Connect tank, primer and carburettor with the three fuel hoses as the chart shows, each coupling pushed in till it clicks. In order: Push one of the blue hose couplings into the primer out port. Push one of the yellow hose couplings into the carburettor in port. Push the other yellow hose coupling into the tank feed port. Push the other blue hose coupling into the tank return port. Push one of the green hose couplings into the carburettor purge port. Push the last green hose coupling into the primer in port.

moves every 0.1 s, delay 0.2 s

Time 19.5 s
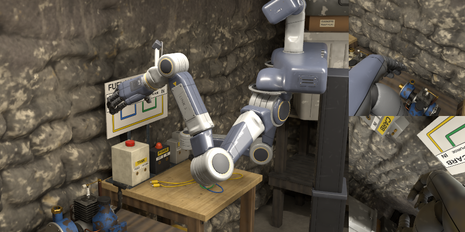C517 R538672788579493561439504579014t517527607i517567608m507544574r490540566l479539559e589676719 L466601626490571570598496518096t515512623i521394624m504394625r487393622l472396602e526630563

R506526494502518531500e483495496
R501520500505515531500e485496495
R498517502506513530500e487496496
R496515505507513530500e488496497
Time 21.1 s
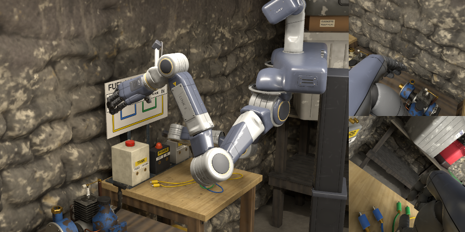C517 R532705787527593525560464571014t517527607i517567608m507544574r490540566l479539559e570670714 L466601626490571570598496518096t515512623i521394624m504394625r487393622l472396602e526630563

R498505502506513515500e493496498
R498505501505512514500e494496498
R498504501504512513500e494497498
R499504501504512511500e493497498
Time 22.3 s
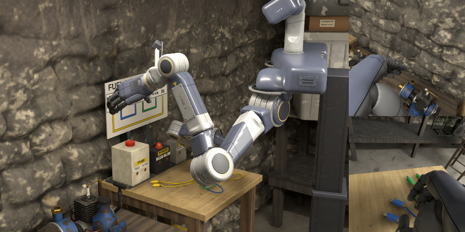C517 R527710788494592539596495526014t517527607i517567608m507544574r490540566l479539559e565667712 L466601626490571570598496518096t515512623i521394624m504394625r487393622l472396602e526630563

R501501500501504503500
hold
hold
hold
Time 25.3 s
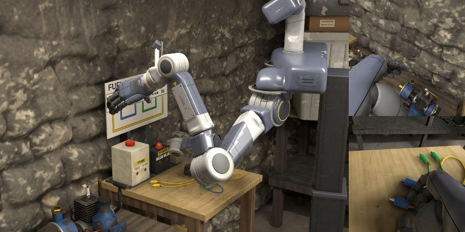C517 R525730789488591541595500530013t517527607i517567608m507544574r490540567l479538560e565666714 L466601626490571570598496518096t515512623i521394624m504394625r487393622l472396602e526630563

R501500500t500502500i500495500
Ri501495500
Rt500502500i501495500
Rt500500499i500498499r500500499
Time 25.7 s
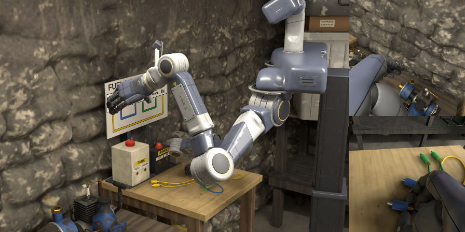C517 R524731789488591541595500530006t518531606i518561608m507544574r490540567l478539560e565666715 L466601626490571570598496518096t515512623i521394624m504394625r487393622l472396602e526630563

Rt500504498i500495497m500500498r500500498l500500498
Rt500508497i501492496m500500497r500500497l501500497
Rt500506498i501495498m500500497r500500497
Rt500503499i500498499m500500497r500500497l501501497
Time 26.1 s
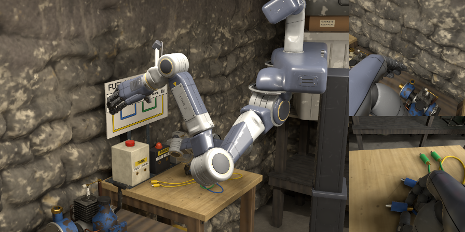C517 R524731789488591540595500530004t518532606i518558608m507544574r490540566l478539560e565666715 L466601626490571570598496518096t515512623i521394624m504394625r487393622l472396602e526630563

R501499501i500498500m500500497r500500497
R501497501m500500497r500500497l500500498
R501494500t501503499m500500497r500500497l500500498
R501492500
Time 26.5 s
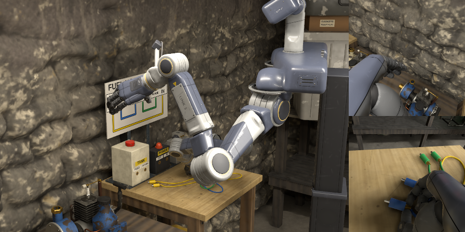C517 R525731789488591540595500530000t517535605i519555607m507544569r490540562l479540556e565666715 L466601626490571570598496518096t515512623i521394624m504394625r487393622l472396602e526630563

R502489500
R502487500i501497499m500501499r499501499l500501499
R501487500
R501490500
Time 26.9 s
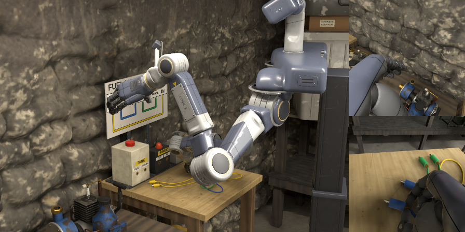C517 R525727789488591540595500530000t517535606i519555607m507544566r490540559l479540554e565667714 L466601626490571570598496518096t515512623i521394624m504394625r487393622l472396602e526630563

Ri500497499r500502499
hold
hold
R501499501
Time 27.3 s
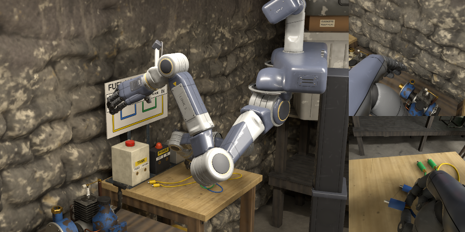C517 R525723789487591541595500530000t517535606i519554607m507545565r490541558l478541553e566667713 L466601626490571570598496518096t515512623i521394624m504394625r487393622l472396602e526630563

R500496500501498502500
R498488497502494506500
R492482491502488511500
R480478483500482515500
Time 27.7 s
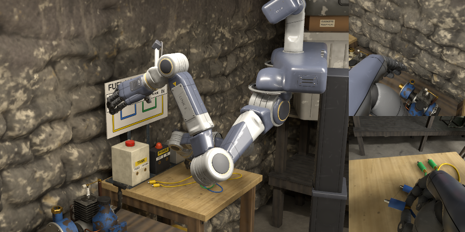C517 R524723789486590541595500531000t517535606i519554608m507545565r490542558l478541553e567667712 L466601626490571570598496518096t515512623i521394624m504394625r487393622l472396602e526630563

R469481479495479515500
R462489480489477511500
R461497486485478506500t501505498i501496498e484494498
R467503494485481502500m500500499
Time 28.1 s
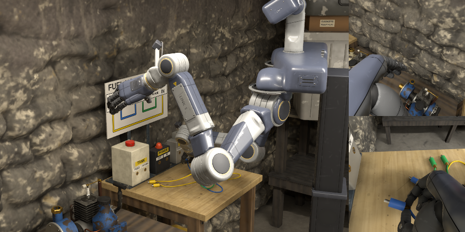C517 R515714782460585533583518552000t517535606i519554608m507545565r490542558l478541553e577672708 L467601626490570570598496518096t515512623i521394624m504394625r487393622l472396602e526630563

R476507501487485500500l500500499
R484508505492491500500t501506498i501495498m500500498r500501499
R491507505496496500500t501507497i501494497l500500499
R497503502499498500500t501506497r500501498
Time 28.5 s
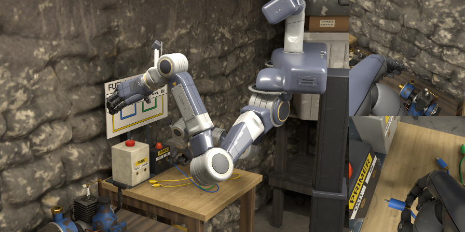C517 R500715778450587505566534567000t517535606i519554607m507545565r490542558l478541553e569669709 L466601626490571570598496518096t515512623i521394624m504394625r487393622l472396602e526630563

R500500500t501504499i500497499r500500499
hold
Rm500500501r500499501
R501500501l501500501
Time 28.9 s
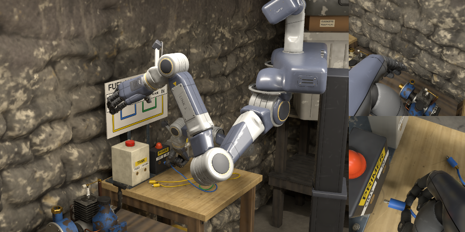C517 R497717779450587497561537569000t517535606i519554608m507545563r490543556l478541552e566667711 L466601626490571570598496518096t515512623i521394624m504394625r487393622l472396602e526630563

R498500502497501497500
R495500503495502494500
R494500504496501495500
R495500504498500498500
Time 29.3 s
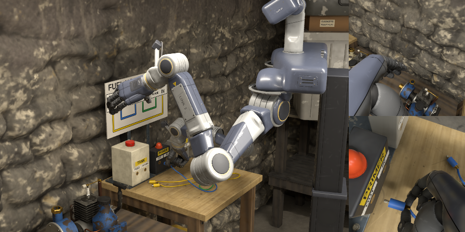C517 R496718779452588496563537569000t517535607i519554608m507545564r490542557l479541552e564666711 L466601626490570570598496518096t515512623i521394624m504394625r487393622l472396602e526630563

R496500504
R497499503
R497499503
R497499503
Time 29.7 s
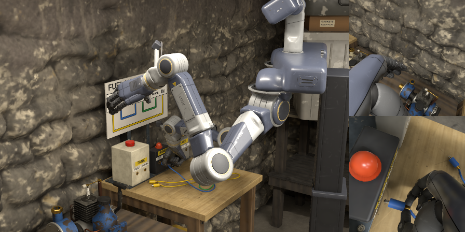C517 R493718780456589493565537567000t517535607i519554608m507545564r490542557l479541552e559662714 L466601626490571570598496518096t515512623i521394624m504394625r487393622l472396602e526630563

R498499503
Rt501505497i501495497
Rt502506497i501494497l500500499
Rt502507497m500500499r500501499
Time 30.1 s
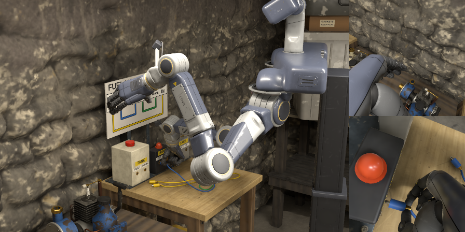C517 R492718781456589493565537566000t517535607i519554608m507545564r490542557l479541552e557661716 L467601626490570570598496518096t515512623i521394624m504394625r487393622l472396602e526630563

Rt502507497i501493497
Rt502512493i502489493m499500500
R499499501t504519488i504483488
R498499501t504521486i504481486
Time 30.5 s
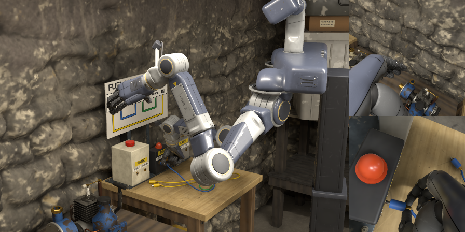C517 R492718781456589493565537566000t516536606i519554608m507545564r490543557l478541552e557661716 L466601626490570570598496518096t515512623i521394624m504394625r487393622l472396602e526630563

R496498501m500500499
R494497502
R490495503
R487495504
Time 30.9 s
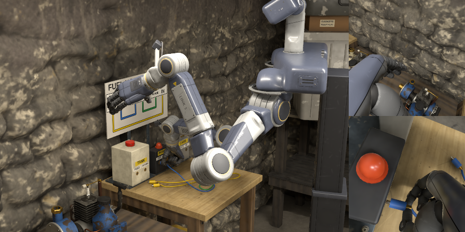C517 R492718781456590493565537566000t516537605i519553607m506545564r490543557l478541551e557661716 L466601626490570570598496518096t515512623i521394624m504394625r487393622l472396602e526630563

R487495504
R487495505
R487495505
hold
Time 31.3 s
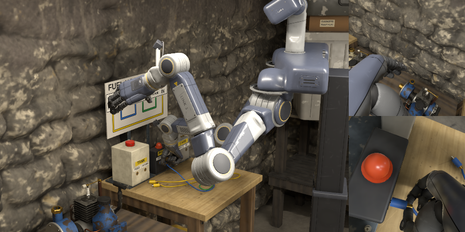C517 R491718781457590493566537565000t516539604i519554607m506545563r490543557l478541551e555659717 L467600626490570570598496518096t515512623i521394624m504394625r487393622l472396602e526630563

R490494504
hold
hold
hold
